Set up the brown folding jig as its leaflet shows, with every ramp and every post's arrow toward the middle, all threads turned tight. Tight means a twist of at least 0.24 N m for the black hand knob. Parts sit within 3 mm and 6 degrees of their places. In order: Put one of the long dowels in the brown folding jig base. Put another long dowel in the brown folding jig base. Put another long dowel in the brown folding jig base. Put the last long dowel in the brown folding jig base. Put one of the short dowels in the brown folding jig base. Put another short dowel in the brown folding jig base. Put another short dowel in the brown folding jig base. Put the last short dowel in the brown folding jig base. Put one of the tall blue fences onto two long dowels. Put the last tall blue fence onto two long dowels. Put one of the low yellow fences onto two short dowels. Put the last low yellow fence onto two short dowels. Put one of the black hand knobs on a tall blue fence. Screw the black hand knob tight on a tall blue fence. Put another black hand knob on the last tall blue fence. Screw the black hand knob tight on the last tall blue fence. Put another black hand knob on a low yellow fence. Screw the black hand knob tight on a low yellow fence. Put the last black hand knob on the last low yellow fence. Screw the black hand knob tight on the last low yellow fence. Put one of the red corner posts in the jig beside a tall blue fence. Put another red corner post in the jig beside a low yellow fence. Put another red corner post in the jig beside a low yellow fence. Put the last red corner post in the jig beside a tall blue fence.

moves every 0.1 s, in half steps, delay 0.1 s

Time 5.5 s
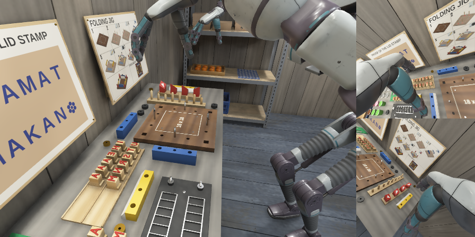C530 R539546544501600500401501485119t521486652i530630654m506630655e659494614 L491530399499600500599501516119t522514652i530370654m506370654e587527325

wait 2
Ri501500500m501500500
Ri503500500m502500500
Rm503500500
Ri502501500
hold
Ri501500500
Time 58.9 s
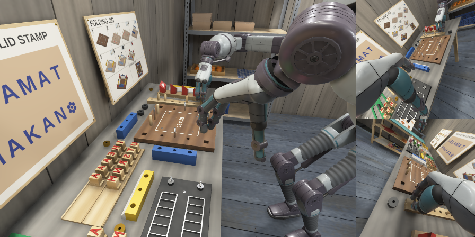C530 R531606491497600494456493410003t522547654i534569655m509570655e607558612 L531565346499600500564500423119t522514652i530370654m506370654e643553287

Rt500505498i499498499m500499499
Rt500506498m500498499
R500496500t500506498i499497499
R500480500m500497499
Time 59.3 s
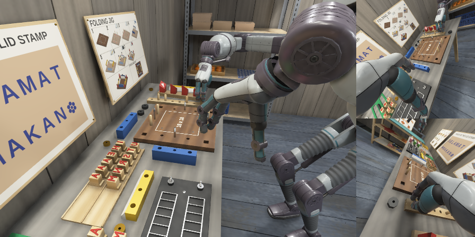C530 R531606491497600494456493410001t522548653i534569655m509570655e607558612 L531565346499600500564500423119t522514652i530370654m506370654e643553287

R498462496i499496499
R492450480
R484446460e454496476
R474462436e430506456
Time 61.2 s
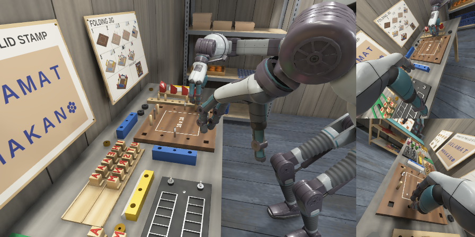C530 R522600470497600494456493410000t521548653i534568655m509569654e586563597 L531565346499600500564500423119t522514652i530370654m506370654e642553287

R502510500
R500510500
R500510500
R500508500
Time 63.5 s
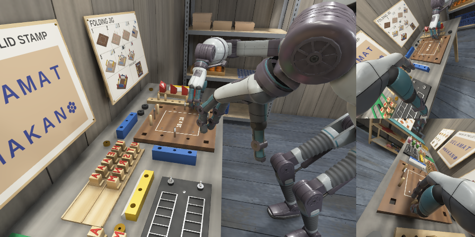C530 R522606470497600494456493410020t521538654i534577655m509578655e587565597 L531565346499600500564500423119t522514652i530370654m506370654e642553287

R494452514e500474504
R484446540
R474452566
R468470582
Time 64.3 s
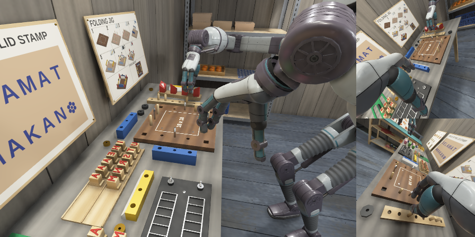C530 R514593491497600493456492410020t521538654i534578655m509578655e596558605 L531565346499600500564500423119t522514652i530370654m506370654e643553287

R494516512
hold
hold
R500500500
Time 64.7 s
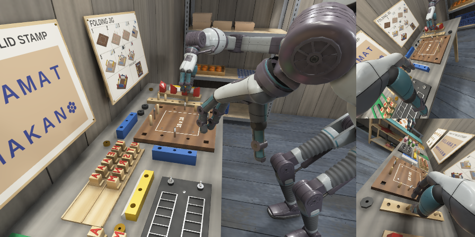C530 R513596494498600494456494410020t521538654i534578655m509578655e597559606 L531565346499600500564500423119t522514652i530370654m506370654e643553287

hold
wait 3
R500518500e504494504
R500534500e506502504
R498538500500502502500e506512502
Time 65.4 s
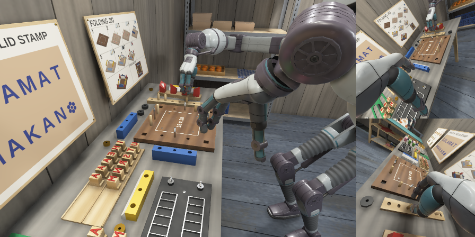C530 R513598495498600494456494410020t521538654i534578655m509578655e597558606 L531565346499600500564500423119t522514652i530370654m506370654e642553287

R500536500e506512502
R500530500e504506502
R500520500
R500510500
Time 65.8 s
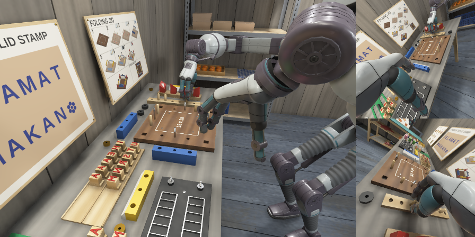C530 R513605495497600494455493411020t521538654i534578655m509578655e598560606 L531565346499600500564500423119t522514652i530370654m506370654e643553287

hold
hold
Rt500504500i500498500m500498500
Rt500507500i500495500m500494500
Ri500495500
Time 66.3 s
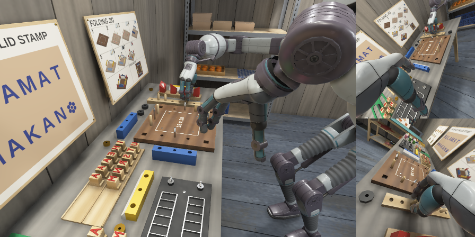C530 R513606495497600494455493411017t521540654i534576655m509577655e598561606 L531565346499600500564500423119t522514652i530370654m506370654e643553287

Rt500506500i500494500m500494500
Rt500505500i500494500m500494500
Rt500505500i500494500m500494500
Rt500502499i500498499m500499499
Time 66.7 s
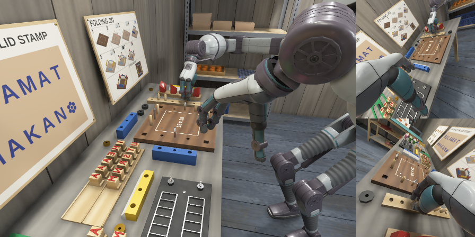C530 R513606495497600494455493411003t521546654i534570655m509569655e598561606 L531565346499600500564500423119t522514652i530370654m506370654e643553287

Rt500506498i499498499m500499499
R500498500t501507497m499498498
R500480500t501507498i499496499m499497499
R498460496
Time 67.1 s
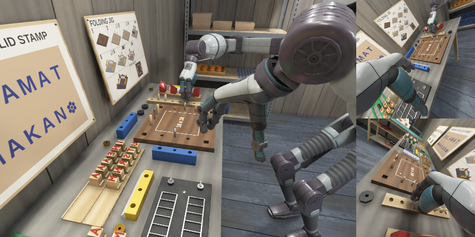C530 R513605495497600494455493411000t522549653i534570655m509568654e598560606 L531565346499600500564500423119t522514652i530370654m506370654e643553287

R486448480m500497499
R470446460
R452464440
R442488428e424508438
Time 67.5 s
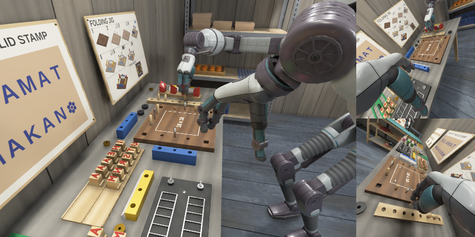C530 R508595489497600494455493411000t522549653i534569655m509568654e593560603 L532565346499600500564500423119t522514652i530370654m506370654e643553287

R446510432e436510444
R458522448e454512456
R476530470
R490528488
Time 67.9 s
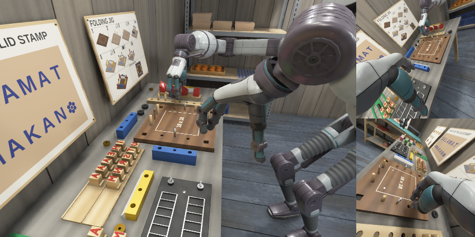C530 R498597475498600494456494411000t522549653i534569655m509568654e579562591 L531565345499600500564500423119t522514652i530370654m506370654e642553287

R498518498
hold
hold
hold
hold
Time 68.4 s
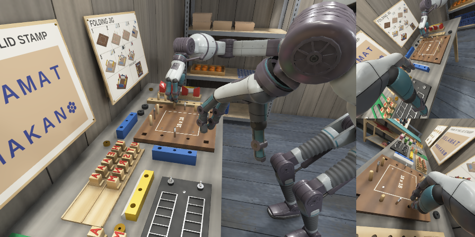C530 R497600475497600494455494411000t522549653i534569655m509568654e578564589 L531565346499600500564500423119t522514652i530370654m506370654e642553287

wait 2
R500502500
R502506500
R502510500
R500510500
R500510500
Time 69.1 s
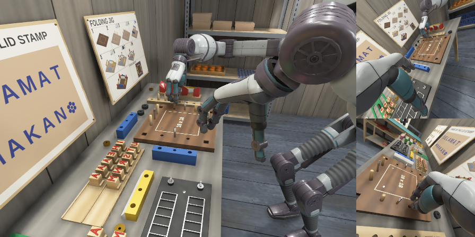C530 R497601475497600494455493411000t522549653i534569655m509568654e578564590 L531565346499600500564500423119t522514652i530370654m506370654e642553287

R500510500
R500510500
R500508500
R500510500
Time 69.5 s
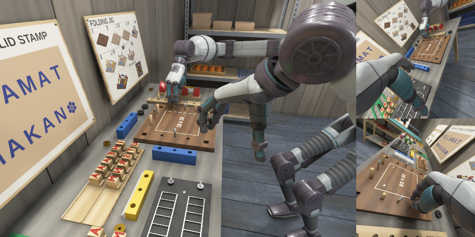C530 R497603475497600494455494411000t522549653i534569655m509568654e578565590 L531565346499600500564500423119t522514652i530370654m506370654e642553287

R500510500
R500510500
R500508500
R500508500
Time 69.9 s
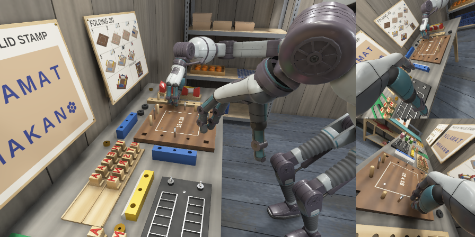C530 R497606475497600494455494411000t522549653i534569655m509568654e578566590 L531565346499600500564500423119t522514652i530370654m506370654e642553287

hold
hold
R500500500
hold
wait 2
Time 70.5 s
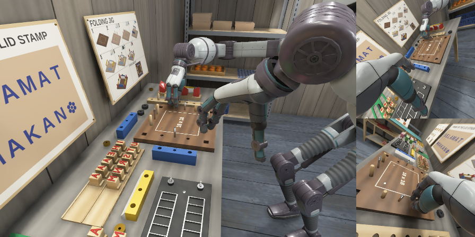C530 R497606475497600494455493411000t522549653i534569655m509568654e579566590 L531565346499600500564500423119t522514652i530370654m506370654e642553287

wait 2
Rt500504499i499498499m500498499
Rt500499499i499502499m500503499
Rt500492500i500508500m500508500
Rt500490500i500508500m500509500
Rt500491501i500506500m501508501
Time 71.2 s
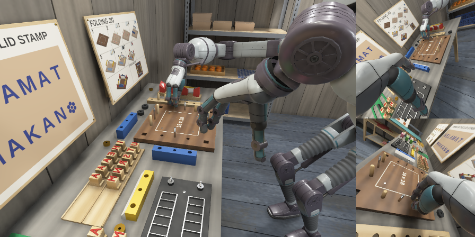C530 R497606475497600494455494411005t522546653i534572654m509571654e579566590 L531565346499600500564500423119t522514652i530370654m506370654e642553287

Rt500496500m500503500
Rm500501500
hold
R500490500
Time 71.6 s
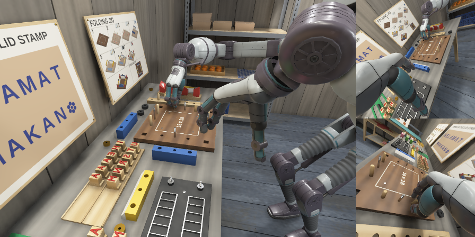C530 R497606475497600494455493411019t522539653i534578655m509578654e579566590 L531565346499600500564500423119t522514652i530370654m506370654e642553287

R500468500
R494450512
R480446540
R468454566
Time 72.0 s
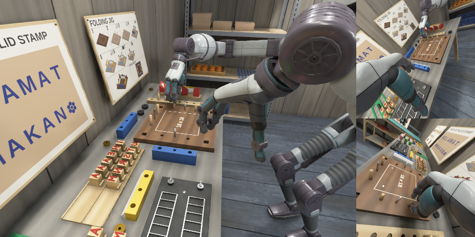C530 R496599477497600494456493411019t522539653i534578655m509578654e578564590 L531565345499600500564500423119t522514652i530370654m506370654e642553287

R460468580498498498500
R458484582e516486518
R464498572
R474506552
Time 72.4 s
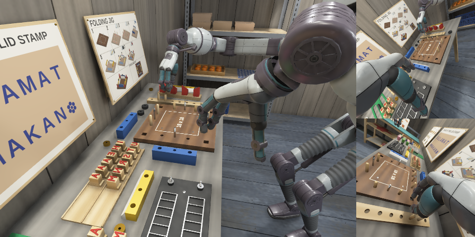C530 R488593494498600493456493410019t522539653i534578655m509578654e581561594 L531565346499600500564500423119t522514652i530370654m506370654e642553287

R484516530
R492518514
hold
R500502502
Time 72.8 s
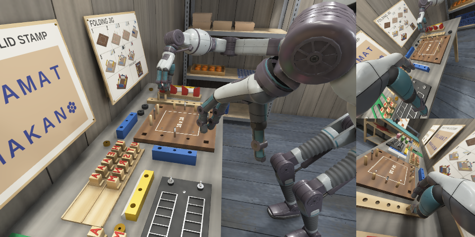C530 R485596500498600493456493410019t522539653i534578655m509578654e583562595 L531565346499600500564500423119t522514652i530370654m506370654e642553287

hold
R500500500
hold
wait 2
R498516500
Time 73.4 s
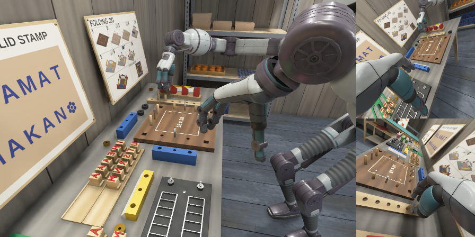C530 R485596500498600493456493410019t522539653i534578655m509578654e583562595 L531565346499600500564500423119t522514652i530370654m506370654e642553287

R498532500
R498540500502500500500
R500538500
R500528498
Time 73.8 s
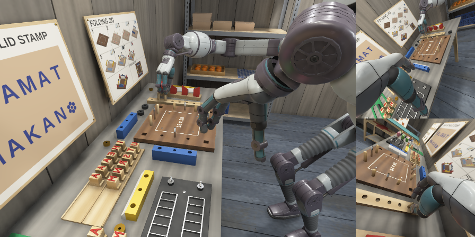C530 R485601500498600494456494410019t522539653i534578655m509578654e583564595 L531565346499600500564500423119t522514652i530370654m506370654e642553287

R500520500
R500512500
hold
hold
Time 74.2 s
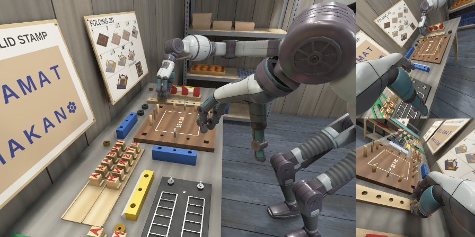C530 R485606500498600494456494410019t522539653i534578655m509578654e584566595 L531565346499600500564500423119t522514652i530370654m506370654e642553287

hold
Rt500502500i500497500m500497500
Rt500504500i500495500m500496500
Ri500495500m500495500
Rt500503500i500495500m500495500
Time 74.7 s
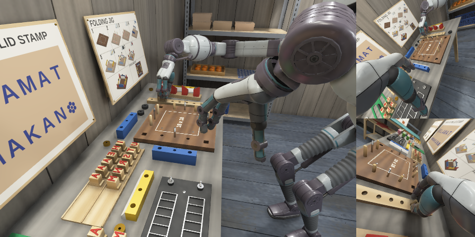C530 R485606500498600494456494410013t522541653i534574655m509575654e584566595 L531565346499600500564500423119t522514652i530370654m506370654e642553287

Rt499503500i500495500m500495500
Rt499503500i500495500m500495500
Rt500503500i500495500m500495500
Rt500504500i500495500m500495500
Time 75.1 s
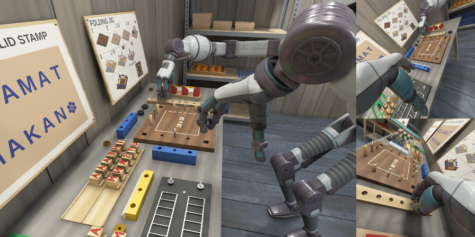C530 R485606500498600494456494410004t521544653i534569655m509569655e584566595 L531565346499600500564500423119t522514652i530370654m506370654e642553287

Rt500502499i500499499m500500499
Rt501505498i499498498m500500498
R500488500m500499498
R500468500t501505499i499497499m500497499e498482502
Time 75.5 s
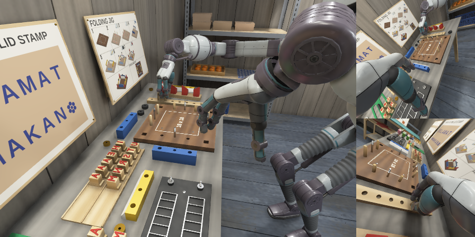C530 R485606500498600494456494410001t521546652i534567654m509568654e584566595 L531565346499600500564500423119t522514652i530370654m506370654e642553287

R502448490
R502434470
R502438442
R500456416
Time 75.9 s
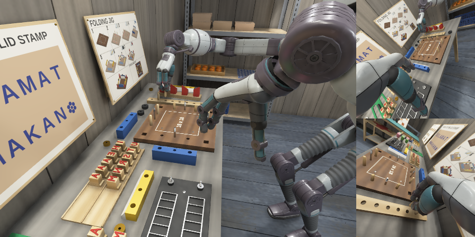C530 R485594495497600494456493410001t522546653i534567654m509567654e582562594 L532565346499600500564500423119t522514652i530370654m506370654e642553287

R503480398e452494452
R503492390e450494446
R503498390
R505500392
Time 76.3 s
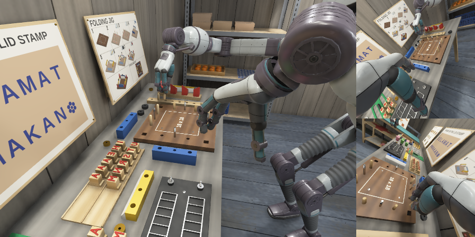C530 R485590473498600495456494410000t522546653i534567654m509567654e571561583 L531565346499600500564500423119t522514652i530370654m506370654e642553287

R505500392
R503500390e456498434
R503500390e456494430
R503498392e458498426
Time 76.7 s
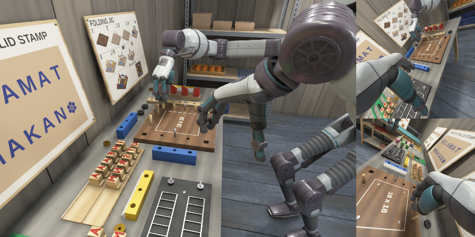C530 R485590449498600495456494410000t522546653i534567654m509567654e561561569 L531565346499600500564500423119t522514652i530370654m506370654e642553287

R503504392e462500426
R503510394
R502522408
R502536430
